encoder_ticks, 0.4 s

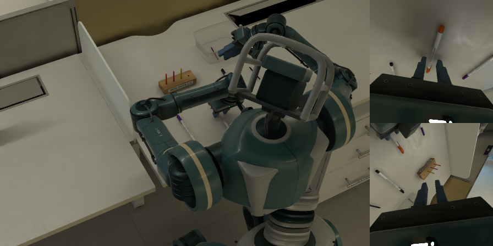R joints 49 46 -27 114 -101 80 -113, 499 -155 188, 43 61 -67, 13 69 71, 20. L joints 77 0 -89 97 57 -95 95, 405 -92 22, 34 1 -94, 1 100 1, 26. Torso joints 246. Base. Camera -682 635 1466, 58 -31 -76, -47 -88 0
2606,2567,1743,3345,898,2955,759,20,2920,2044,1032,3154,2695,967,3132,26,246,0,0,2048

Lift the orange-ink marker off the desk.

2607,2567,1743,3345,898,2955,759,20,2911,2045,1024,3151,2685,975,3132,26,246,0,0,2048
